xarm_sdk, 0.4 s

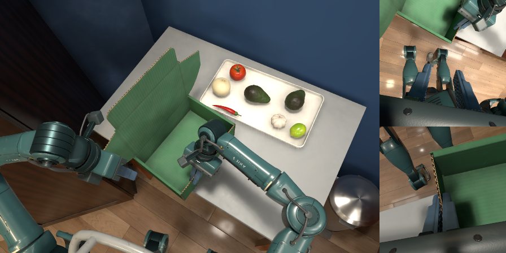R 396 -21 85, -47 18 -86, 35 94 0, 3. L 312 104 333, 9 -28 -95, -8 -96 28, 36. Base. Camera 214 -158 946, 37 22 -90, 30 -95 -10
right.set_servo_cartesian([395.8, -21.1, 84.6, 179.9, -30.5, 159.7])
right.set_gripper_position(21)
left.set_servo_cartesian([312.0, 104.5, 333.5, 163.8, -6.3, -2.9])
left.set_gripper_position(274)
base.move(0.0, 0.0, 0.0)

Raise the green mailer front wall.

right.set_servo_cartesian([410.0, -27.4, 83.7, 179.8, -30.4, 166.8])
right.set_gripper_position(230)
left.set_servo_cartesian([311.9, 104.5, 333.5, 163.8, -6.3, -2.9])
